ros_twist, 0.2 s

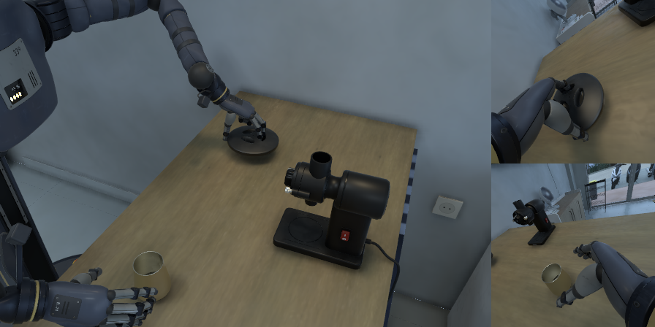R 452 -310 109, 20 76 -62, 97 -25 0, 96, tips 15 -12 123, 21 106 124, 4 106 125, -12 107 122, -28 104 102. L 570 277 48, 8 1 -100, -99 -9 -8, 88, tips 14 8 124, 23 -94 126, 5 -96 126, -10 -42 56, -22 -42 51. Base. Camera 730 -697 717, -12 78 -61, 99 17 1

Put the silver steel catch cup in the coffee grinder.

right_twist: {linear: {x: 0.010, y: 0.029, z: -0.072}, angular: {x: 0.03, y: 0.03, z: 0.03}}
right_gripper: {position: 0.096}
right_thumb: {thumb_x: 0.000, thumb_y: 0.013, thumb_z: 0.004}
right_index: {index_x: 0.002, index_y: -0.010, index_z: 0.004}
right_middle: {middle_x: 0.003, middle_y: -0.013, middle_z: -0.001}
right_ring: {ring_x: 0.003, ring_y: -0.013, ring_z: 0.002}
right_little: {little_x: -0.001, little_y: -0.007, little_z: 0.005}
left_twist: {linear: {x: 0.000, y: 0.000, z: 0.000}, angular: {x: 0.00, y: 0.00, z: 0.00}}
left_gripper: {position: 0.073}
left_thumb: {thumb_x: 0.000, thumb_y: 0.000, thumb_z: 0.000}
left_index: {index_x: 0.000, index_y: 0.000, index_z: 0.000}
left_middle: {middle_x: 0.000, middle_y: 0.000, middle_z: 0.000}
left_ring: {ring_x: 0.000, ring_y: 0.000, ring_z: 0.000}
left_little: {little_x: 0.000, little_y: 0.000, little_z: 0.000}
cmd_vel: {linear: {x: 0.000, y: 0.000}, angular: {z: 0.00}}
